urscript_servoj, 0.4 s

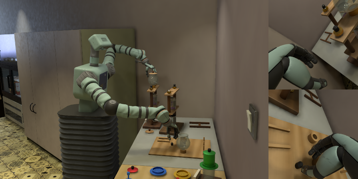R joints 54 48 -44 64 101 -60 -18, 617 -265 56, 0 0 -100, 71 71 0, 26, tips 13 20 104, 17 59 105, 4 59 105. L joints 46 127 -35 127 126 -49 27, 396 360 344, -1 0 -100, -97 25 0, 38, tips 13 -14 105, 18 -64 105, 3 -64 105. Torso joints 243. Base. Camera 736 -1928 697, -20 96 -20, 98 20 -3
servoj([0.9344, 0.8342, -0.7700, 1.1105, 1.7621, -1.0397, -0.3145]) # right
rq_move(173) # right
set_thumb([0.013, 0.020, 0.104]) # right
set_index([0.017, 0.059, 0.105]) # right
set_middle([0.004, 0.059, 0.105]) # right
servoj([0.8099, 2.2190, -0.6091, 2.2221, 2.1941, -0.8579, 0.4778]) # left
rq_move(136) # left
set_thumb([0.013, -0.014, 0.105]) # left
set_index([0.018, -0.064, 0.105]) # left
set_middle([0.003, -0.064, 0.105]) # left
set_torso([0.243])
set_base([0.000, 0.000, 0.0000])

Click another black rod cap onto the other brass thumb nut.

servoj([0.9113, 0.7827, -0.7637, 1.0361, 1.7501, -1.0002, -0.3921]) # right
rq_move(172) # right
set_thumb([0.013, 0.020, 0.105]) # right
set_middle([0.004, 0.058, 0.106]) # right
set_middle([0.003, -0.063, 0.105]) # left
